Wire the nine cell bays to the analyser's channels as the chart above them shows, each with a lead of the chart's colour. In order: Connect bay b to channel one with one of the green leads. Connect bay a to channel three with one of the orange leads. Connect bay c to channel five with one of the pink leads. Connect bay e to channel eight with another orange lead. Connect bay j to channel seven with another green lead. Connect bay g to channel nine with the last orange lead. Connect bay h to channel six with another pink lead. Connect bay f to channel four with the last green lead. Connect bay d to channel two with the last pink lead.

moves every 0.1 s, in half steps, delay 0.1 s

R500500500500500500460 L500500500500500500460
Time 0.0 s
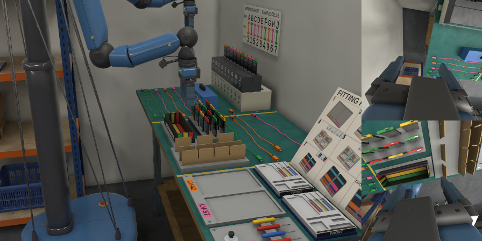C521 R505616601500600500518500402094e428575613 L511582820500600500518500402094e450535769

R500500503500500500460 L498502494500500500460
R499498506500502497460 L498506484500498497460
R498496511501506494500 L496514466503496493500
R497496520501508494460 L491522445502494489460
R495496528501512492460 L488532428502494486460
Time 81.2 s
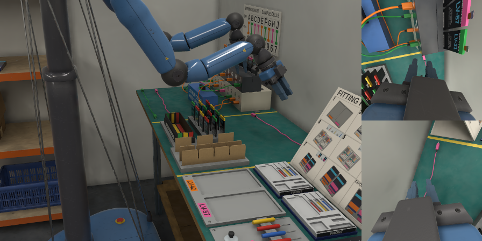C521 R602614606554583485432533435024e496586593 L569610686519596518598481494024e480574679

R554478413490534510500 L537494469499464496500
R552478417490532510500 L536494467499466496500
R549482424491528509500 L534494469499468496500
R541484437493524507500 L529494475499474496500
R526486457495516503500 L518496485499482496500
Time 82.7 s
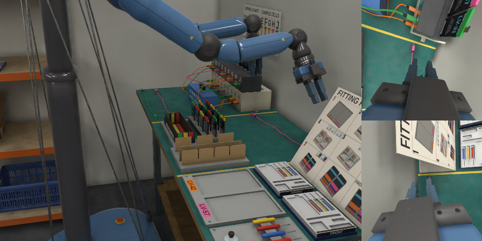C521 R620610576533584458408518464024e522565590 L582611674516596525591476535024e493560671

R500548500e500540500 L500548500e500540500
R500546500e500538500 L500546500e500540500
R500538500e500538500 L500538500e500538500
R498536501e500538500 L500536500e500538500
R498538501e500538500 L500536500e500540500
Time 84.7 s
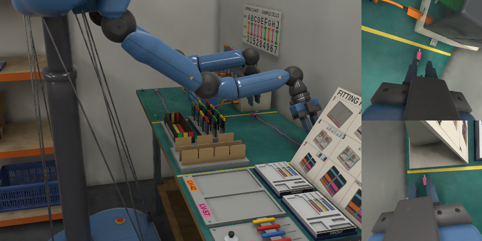C521 R620643576533584458408518464024e522598590 L582643674516596525591476535024e493593671

R500530497 L500532503
R504550495498500501500 L501550504500498500500
R504556492 L503560505
R504546495 L502550503
R500530497 L501530502
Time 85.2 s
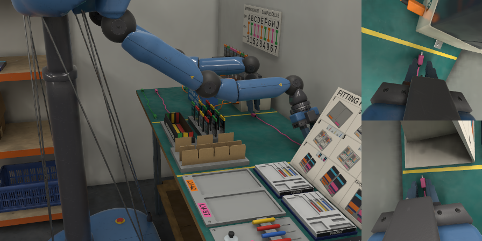C521 R621652575532584457408517464024e523596589 L582653675516596525590476536024e494592671

R499512498 L500512500
hold
hold
R500502500500500500476 L500502500500500500476
hold
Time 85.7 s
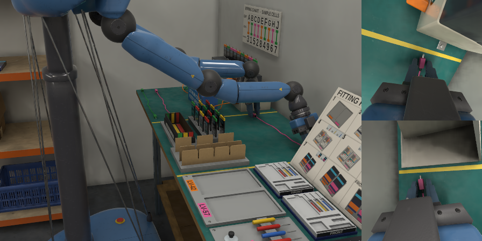C521 R621656575532584457408517464024e524596589 L582657675516596525590476536023e494591671

hold
hold
hold
hold
hold
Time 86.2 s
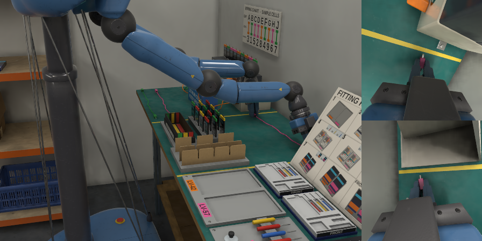C521 R621656575532584457408517464012e524596589 L582657675516596525590476536012e494591671

hold
R501500502
R501492502e502490499 L500496500e500494500
R501480502e502478499 L500484500e498480501
R500466500e502466499 L500468500e501466502
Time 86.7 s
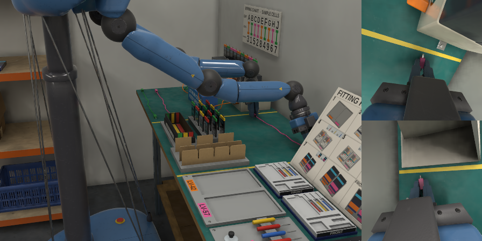C521 R621655575532584457408517464012e524595589 L582656675516596525590476536012e494591671

R499456498e500460500 L498456501e501460502
R499448498e499460498 L498446501e498460501
R500446500e499462498 L498446501e498462501
R500454500e500462500 L500454500e500460500
R498464501e500460500 L500464500e500460500
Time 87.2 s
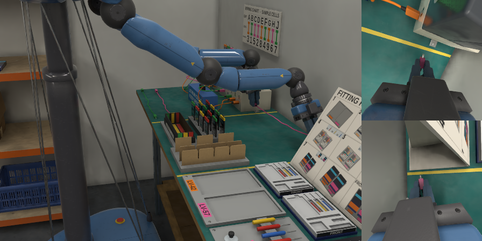C521 R621642575533584457408517464012e523585589 L582643676516595525590476536012e494581672

R500462500e500460500 L500462500e500458500
R500458500e500460500 L497458500e500460500
R499458498e500460500 L497456500e500460500
R497458500e500460500 L497460500e500458500
R497460500e500458500 L500460500e501456502
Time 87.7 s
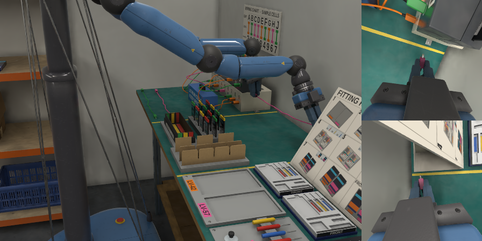C521 R621631575532584457408517464012e523574589 L582632675516596525590476536012e494570671

R500458500e500456500 L500458500e501456502
R500456500e500458500 L500454500e500458500
R500458500e500458500 L500458500e500458500
R498460501e500458500 L498460501e501458502
R500460500e500456500 L498462501e501456502
